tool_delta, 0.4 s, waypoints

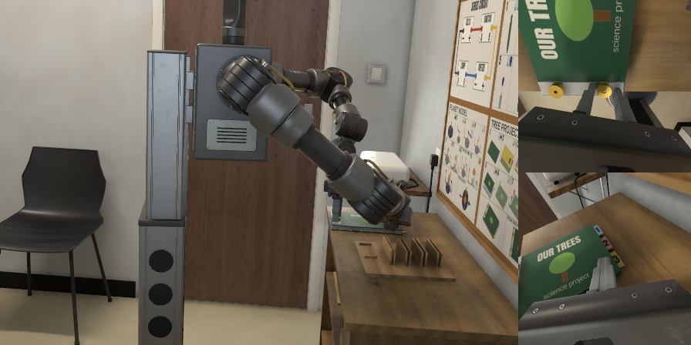R 446 512 1750, 34 51 79, 92 0 -39, 0. L 269 508 1787, 0 100 0, -29 0 -96, 32. Base. Camera 544, 1 21 98, 100 -5 0

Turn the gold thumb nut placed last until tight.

R492501503499497500500 L502499500500500397500 B500500501
